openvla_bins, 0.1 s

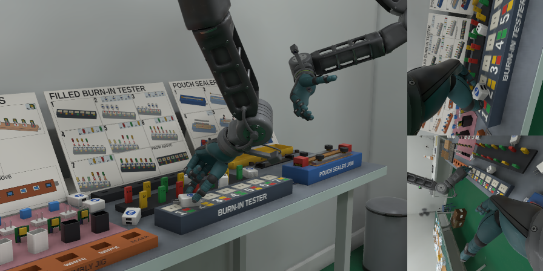R 304 -110 1326, 42 14 -90, -66 73 -19, 96, tips 15 -12 123, 21 106 124, 4 106 125, -13 107 122. L -22 126 1099, -55 84 0, 27 17 -95, 25, tips 15 -19 124, 15 -74 125, 6 -43 74, -10 -40 66. Base. Camera 391, 0 -98 -18

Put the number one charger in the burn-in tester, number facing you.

128 128 128 128 128 128 255 128 128 128 128 128 128 128 128 128 128 128 128 128 130 128 128 128 128 46 128 126 127 128 131 127 128 128 128 128 129 127 128 128 128
